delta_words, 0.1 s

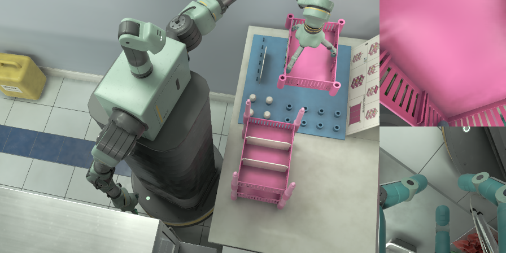R -452 1949 420, 0 100 8, 100 0 -1, 40, tips 0 -28 147, 24 14 147, -24 14 147. L 311 1246 811, 0 100 1, 98 0 -20, 142, tips 0 97 135, 89 -52 133, -90 -51 133. Base. Camera 2428, -8 92 39, 100 8 0

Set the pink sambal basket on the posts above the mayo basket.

R right 0 tipaway 0 open 1t500500500m500500500 L left 40 up 48 near 48 tipaway 0t500517488i506489492m495491493 B500500500
